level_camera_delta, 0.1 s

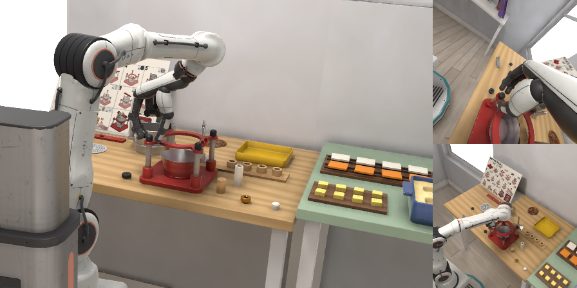R -148 452 1488, -3 100 1, -91 -3 41, 30, tips 22 41 176, 33 92 178, 9 92 178, -14 57 93, -30 55 83. Base. Camera 596, 2 30 95, 100 -8 0

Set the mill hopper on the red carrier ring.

R501494500500500500508t500493500i500506500m500507500r500501501l500500502
